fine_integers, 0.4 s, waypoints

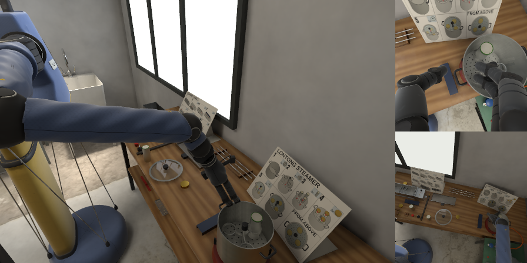R 679 -827 265, 44 -12 -89, -30 -95 -2, 60, tips 0 -42 177, 15 41 178, -15 40 178. Base. Camera 296 -1335 916, 38 77 -51, 90 -44 -1
67912,-82653,26457,29663,-4609,7263,6030,0,-4238,17675,1517,4052,17847,-1517,4032,17835,0,0,0

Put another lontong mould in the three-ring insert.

62726,-69048,25529,29901,-6196,5631,6055,0,-4267,17678,1517,4082,17850,-1517,4061,17836,-3,-5,-2
